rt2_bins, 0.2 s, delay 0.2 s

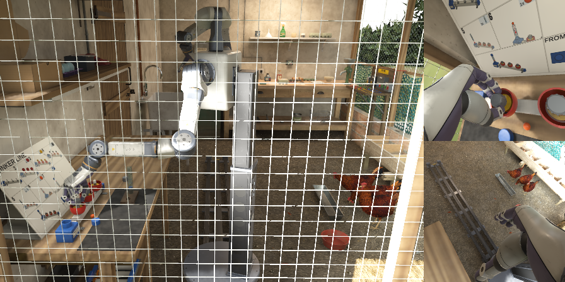R 299 -251 1350, 38 -8 -92, -61 -77 -18, 96, tips 15 -12 123, 21 106 124, 4 106 125, -13 107 122, -28 104 102. L 401 665 948, -1 0 -100, -65 -76 1, 20, tips 15 -29 124, 24 -64 125, 6 -63 125, -10 -43 56, -22 -42 51. Base. Camera -456 1618 1571, 29 -91 -31, -95 -31 1

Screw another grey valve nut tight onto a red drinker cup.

0 128 128 128 128 128 128 0 128 128 128 128 128 128 128 128 128 128 128 128 128 128 128 128 129 129 128 127 104 243 128 128 128 128 128 128 128 128 128 128 128 128 128 128 128 128 128 128
